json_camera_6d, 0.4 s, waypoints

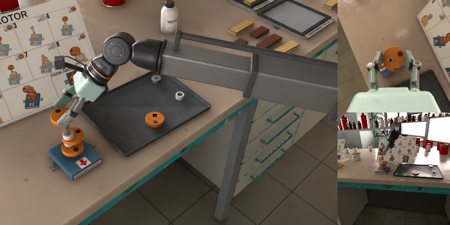R -269 0 988, -68 65 33, -30 -66 69, 57. Base. Camera 1746, 4 -73 -69
{"arm": {"position": [-0.269, 0.000, 0.988], "rotation": [-0.666, -0.369, -0.648, -0.304, -0.660, 0.687], "gripper": 0.057}, "base": [0.000, 0.000, 0.000]}

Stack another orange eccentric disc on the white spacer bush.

{"arm": {"position": [-0.270, 0.029, 1.015], "rotation": [-0.666, -0.374, -0.646, -0.290, -0.668, 0.686], "gripper": 0.047}, "base": [-0.001, 0.000, 0.000]}
